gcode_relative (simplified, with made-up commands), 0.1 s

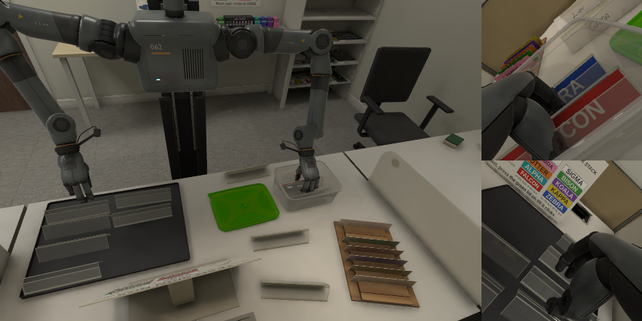R 385 -330 129, 0 1 -100, 99 16 0, 40, tips 16 19 123, 26 75 125, 6 75 124, -13 40 66. L 394 454 22, 7 1 -100, -100 -6 -7, 45, tips 18 6 123, 24 -56 122, 6 -56 122, -13 -54 118. Base. Camera 1024 0 814, -71 20 -68, 21 98 7

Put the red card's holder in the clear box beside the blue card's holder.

T1 G91 G1 X0.0 Y0.0 Z0.0 A0.0 B0.0 C0.0 S40.0
T2 G91 G1 X0.0 Y0.0 Z0.0 A0.0 B0.0 C0.0 S45.8
T2 M100 (thumb) 0.7 3.9 -0.4
T2 M100 (index) 0.0 -3.6 1.0
T2 M100 (middle) 0.0 -3.9 1.2
T2 M100 (ring) 0.0 -3.5 0.9
